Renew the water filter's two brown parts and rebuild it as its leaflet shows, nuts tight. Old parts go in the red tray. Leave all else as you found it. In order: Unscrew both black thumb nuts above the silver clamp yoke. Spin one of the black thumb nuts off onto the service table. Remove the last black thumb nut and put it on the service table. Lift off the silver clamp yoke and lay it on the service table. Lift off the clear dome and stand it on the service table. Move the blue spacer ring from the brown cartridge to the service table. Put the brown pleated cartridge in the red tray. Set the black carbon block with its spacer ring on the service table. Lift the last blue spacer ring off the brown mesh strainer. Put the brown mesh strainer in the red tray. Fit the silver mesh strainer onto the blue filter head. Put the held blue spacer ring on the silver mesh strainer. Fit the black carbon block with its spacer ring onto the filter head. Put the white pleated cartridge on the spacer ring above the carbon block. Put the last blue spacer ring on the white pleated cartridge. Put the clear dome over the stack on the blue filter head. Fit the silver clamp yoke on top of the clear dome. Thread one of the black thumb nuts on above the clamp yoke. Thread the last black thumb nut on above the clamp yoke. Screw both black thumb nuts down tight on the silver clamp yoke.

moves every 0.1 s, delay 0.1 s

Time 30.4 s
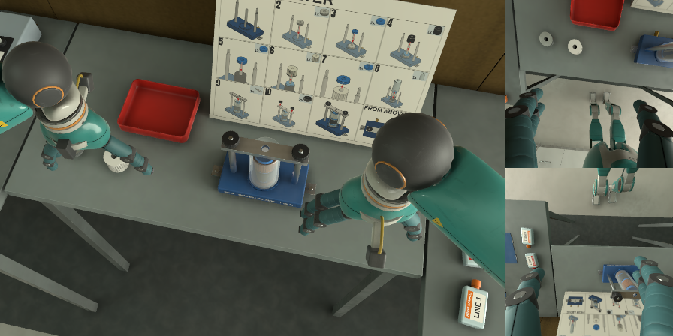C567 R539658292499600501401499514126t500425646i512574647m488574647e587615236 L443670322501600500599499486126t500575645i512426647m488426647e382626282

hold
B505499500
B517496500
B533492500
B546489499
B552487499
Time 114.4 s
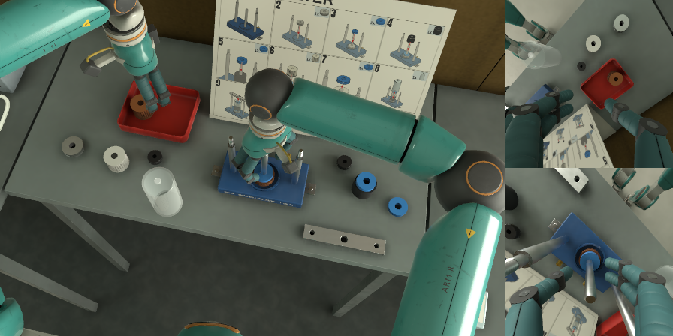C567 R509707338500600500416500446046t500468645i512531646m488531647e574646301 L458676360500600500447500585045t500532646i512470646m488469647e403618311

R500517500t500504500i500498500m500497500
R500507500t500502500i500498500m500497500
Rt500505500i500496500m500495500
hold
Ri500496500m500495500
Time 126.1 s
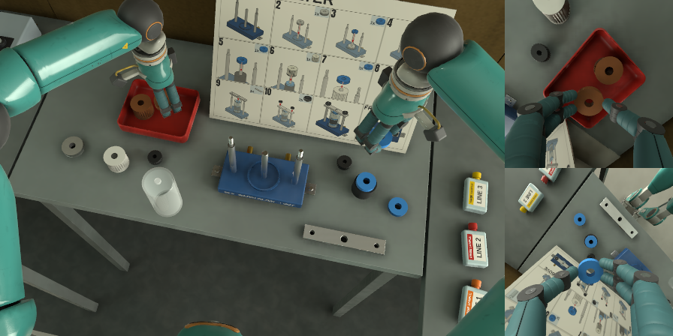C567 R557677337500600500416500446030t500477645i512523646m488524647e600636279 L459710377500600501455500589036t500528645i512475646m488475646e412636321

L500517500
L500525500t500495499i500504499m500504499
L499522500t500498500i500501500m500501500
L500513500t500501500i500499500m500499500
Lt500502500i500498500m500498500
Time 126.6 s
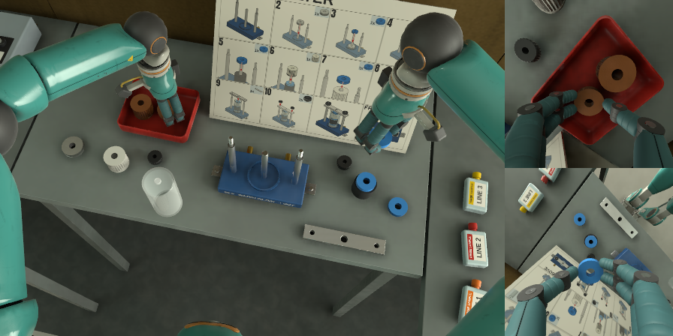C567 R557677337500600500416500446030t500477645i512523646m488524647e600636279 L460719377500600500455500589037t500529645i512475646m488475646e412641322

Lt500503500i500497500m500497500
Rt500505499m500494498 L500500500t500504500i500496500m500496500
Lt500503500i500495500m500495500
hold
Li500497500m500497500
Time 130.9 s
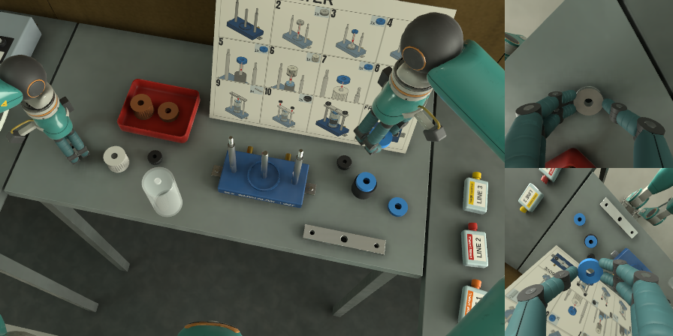C567 R557677337500600500416500446030t500476645i512522646m488524646e600636279 L411721358500600500440500580037t500528645i512474646m488474647e372637300

Li500505499
L500499500m500506499
L500495500e501496499
L502488500e502492498
L509476499
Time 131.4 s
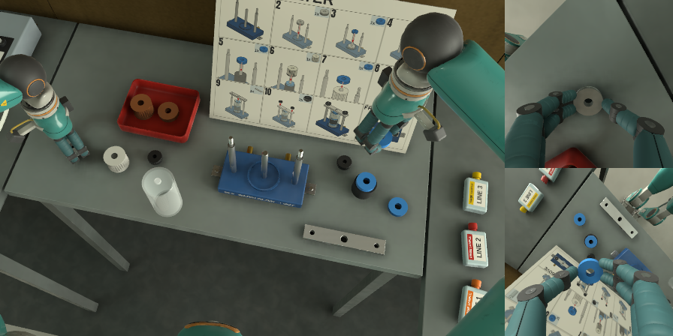C567 R557677337500600500416500446030t500476645i512522646m488524646e600636279 L411720358500600500440500580036t500527645i512474646m488474646e372636300

L519466497500501500500
L532466494
L543470492499501500500
L548473491
L549474491500501500500
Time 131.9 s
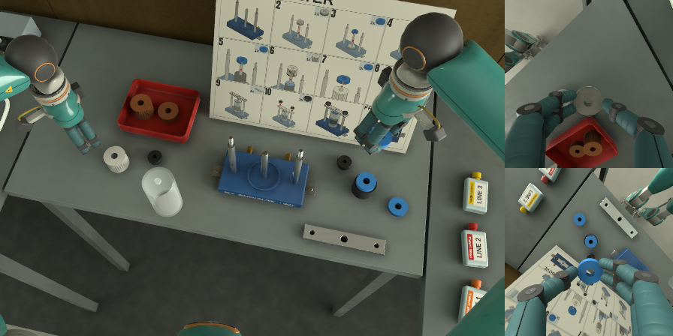C567 R557677337500600500416500446030t500476645i512522646m488524646e600636279 L423705355500600500441500581036t500527645i512474646m488474646e376630301

L549474491e526483511
L549474491500501499500e528482510
L548474491e531484511
L548475491500501500500e532485510
L549475491500501500500e534486509
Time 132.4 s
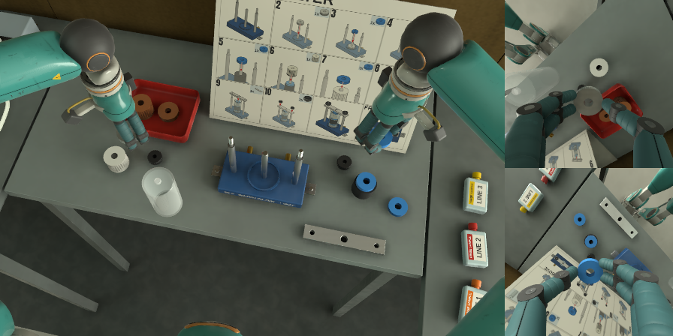C567 R557677337500600500416500446030t500476645i512522646m488524646e600636279 L449691349500600500442500582036t500527645i512474646m488474646e390621306

L549476491500501500500e536487508
L550479491500501499500e538488507
L552480490500501499500
L552484490500501500500
L553488490500501500500
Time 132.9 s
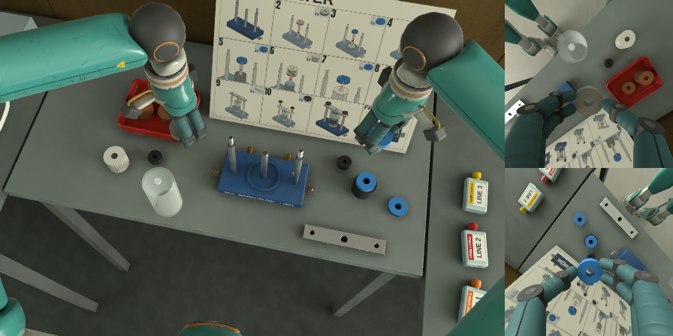C567 R557677337500600500416500446030t500476645i512522646m488524646e600636279 L476679344500600500444500583036t500527645i512474646m488474646e410614310

L553493490
L553497490500501499500
L545500492501502499500
L534502494
L520502496
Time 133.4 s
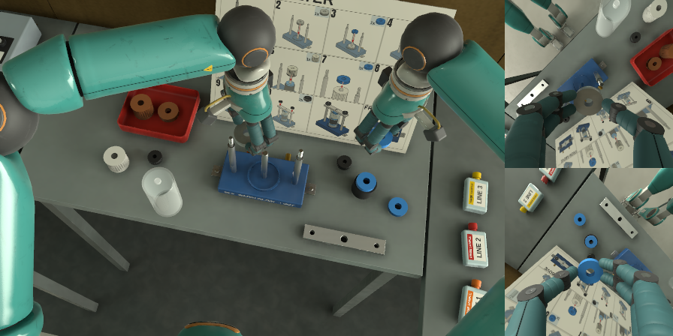C567 R557677337500600500416500446030t500476645i512522646m488524646e600636279 L503675338500600499446500584036t500527645i512474646m488474646e434614311

L510502498500501500500
hold
hold
hold
hold
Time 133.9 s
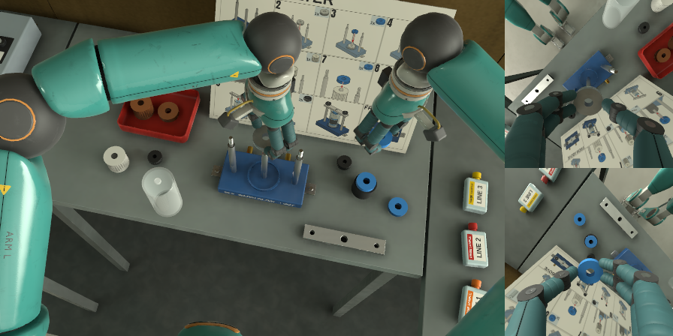C567 R557677337500600500416500446030t500476645i512522646m488524646e600636279 L509676337500600500447500585036t500527645i512474646m488474646e439615311

L500500500
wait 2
L500507500
L500516500500499500500e500503502
L500528500e500506504
L500536500
L500540500
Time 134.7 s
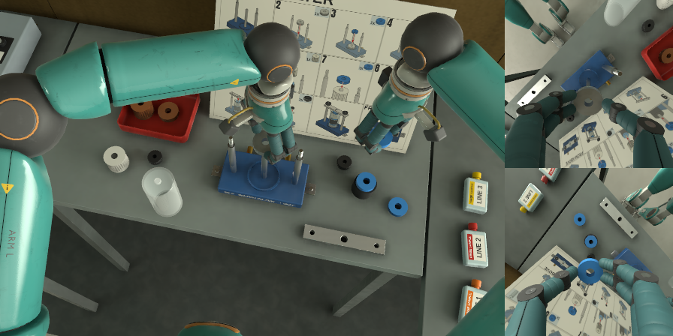C567 R557677337500600500416500446030t500476645i512522646m488524646e600636278 L509683337500600500446500584036t500527645i512474646m488474646e439616312

L499541500
L499540500
L500540500
Ri500498500m500496500 L500538499
L500533500t500495499i500504499m500504499
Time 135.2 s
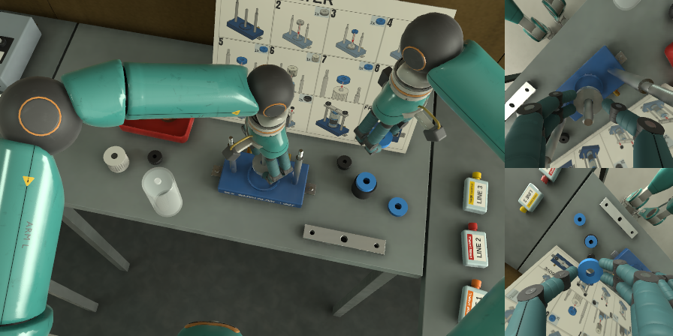C567 R557677337500600500416500446030t500476645i512522646m488524646e600636278 L509704337500600500446500584036t500527645i512474646m488474646e441625317

L499523500t500498500i500501500m500501500
L499514500t500501500i500499500m500499500
Lt500502500i500498500m500498500
L500502499t500503500i500497500m500497500
Lt500503500i500496500m500497500
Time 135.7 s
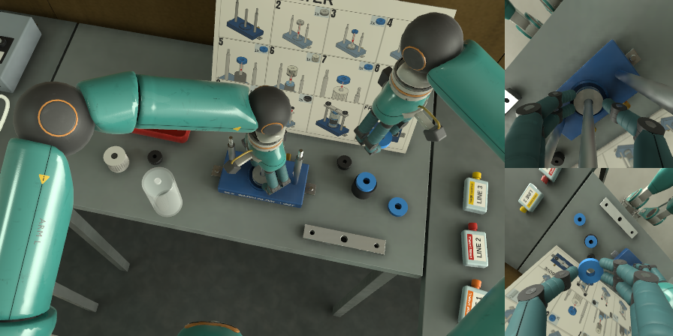C567 R557677337500600500416500446030t500477645i512523646m488524647e600636278 L509715337500600500446500584039t500529645i512473646m488473647e442630319

Lm500497500
Lm500497500
Lm500497500
Lm500498500
Lm500499500
L500498500
L500491500t500501500i500499500
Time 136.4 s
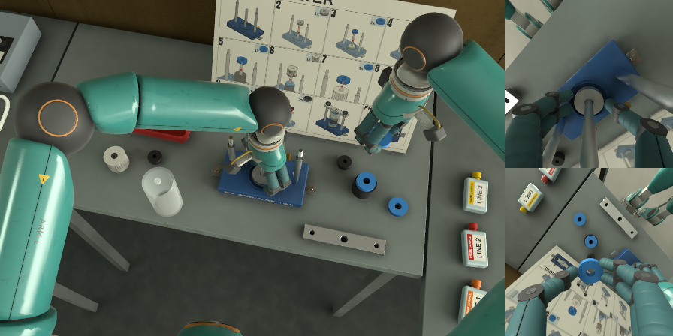C567 R557677337500600500416500446030t500477645i512523646m488524647e600636278 L509715337500600500446500584046t500532645i512469646m488468647e442630319

L500481501
L500466501
L500453500
Rt500504499i500497499m500494498 L500445500
R499500500 L497445500t500503500i500497500m500498500
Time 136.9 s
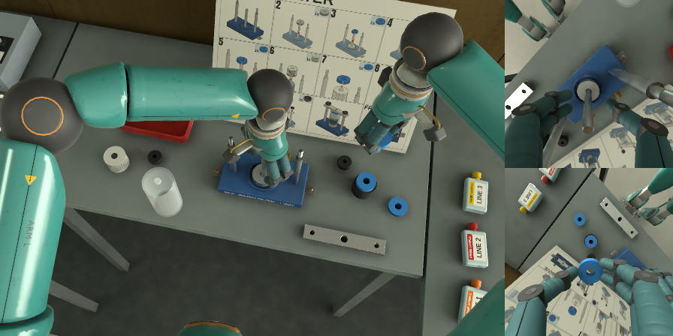C567 R557677337500600500416500446030t500477645i512523646m488524647e600636278 L509702337500600500446500584047t500532645i512469646m488468647e440624316

R492500500 L484452502e483478489
R481500500 L468461505500499500500e471479490
R465500500 L454474507
R452499500 L447486507500499500500
R446500500e471494523 L445501507499498500500
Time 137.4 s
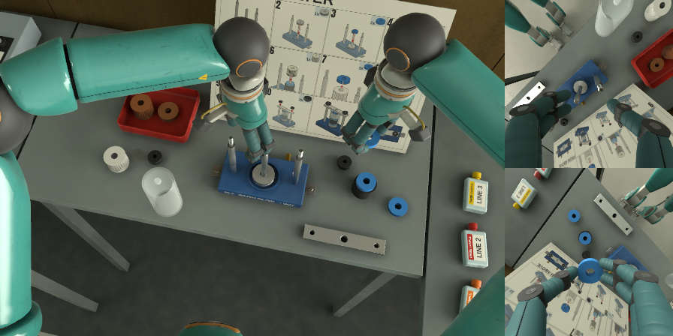C567 R550677337500600500416500446030t500476646i512523646m488524647e597636282 L497678339501600500446500584052t500535645i512466646m488467647e428613311

R444500501e467493523 L446509507
R444500501e466496522 L447517507500499501500
R446500500e464497521 L448522507500499501500
R453499500e466496517 L450526507
R464500500e473497512 L452530506500499500500
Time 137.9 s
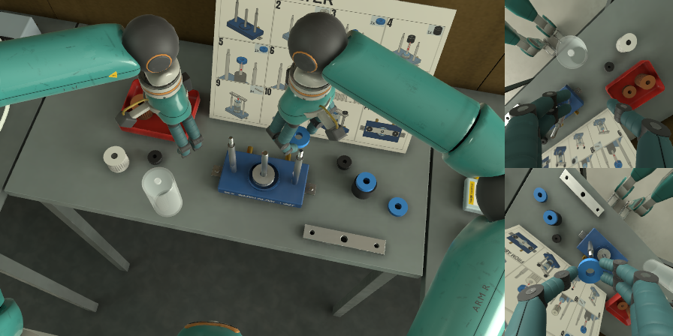C567 R520677338500600500416500446030t500476646i512523646m488524647e579633295 L468684343501600500443500583052t500535645i512466646m488466647e403616309

R478501500 L453532505500498500500
R489499500 L454530506
L455531506499499501500
L458529505500499501500
L467523504500498501500
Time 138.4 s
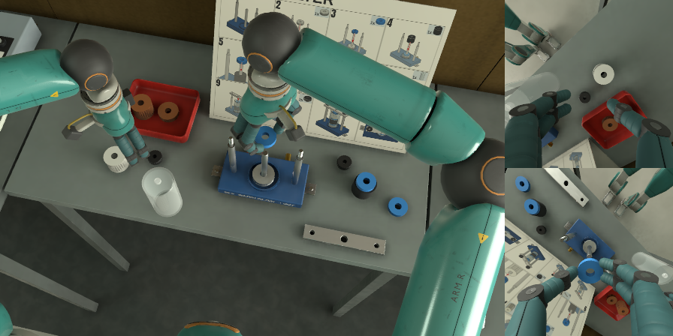C567 R509677338500600500416500446030t500476646i512523646m488524647e571632298 L443700347501600500442500581052t500535645i512466646m488466647e384625305

L478515502
L490507501
hold
hold
hold
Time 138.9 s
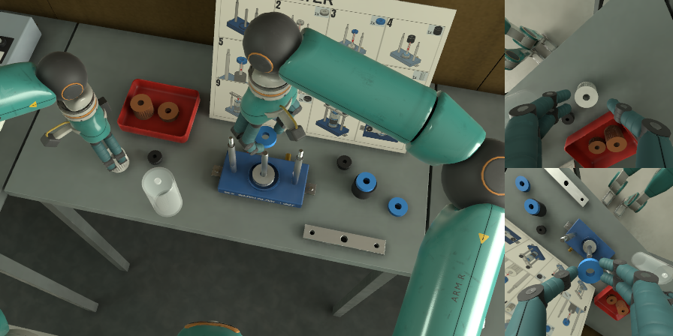C567 R509677338500600500416500446030t500476646i512523646m488524647e571632298 L433708348500600500440500580052t500535645i512466646m488466647e378629302

hold
hold
hold
L501499500
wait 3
R500507500 L503505501
R500516500 L506512502500500499500e506500505
